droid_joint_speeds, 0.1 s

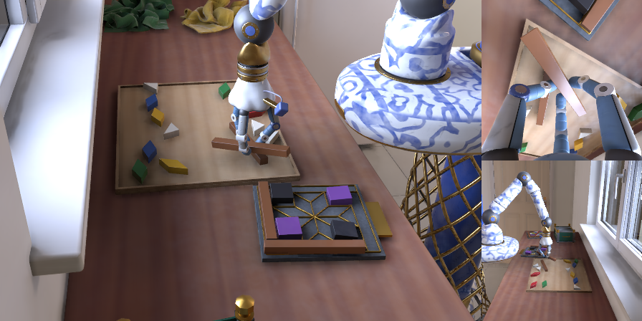R joints -28 37 -22 125 35 24 -19, 422 63 60, -1 1 -100, 100 -6 -1, 21, tips 0 -16 145, 20 10 147, -15 7 144. Torso joints 566. Base. Camera 640 1050 667, -17 -82 -54, -98 18 3

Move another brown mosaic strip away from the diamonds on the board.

[0.23, 0.32, -0.03, -0.50, -0.03, 0.21, 0.01, 0.96, 0.000, 0.000, 0.000, 0.000, 0.000, 0.000, 0.000, 0.000, 0.000, 0.000, 0.000, 0.000, 0.00]
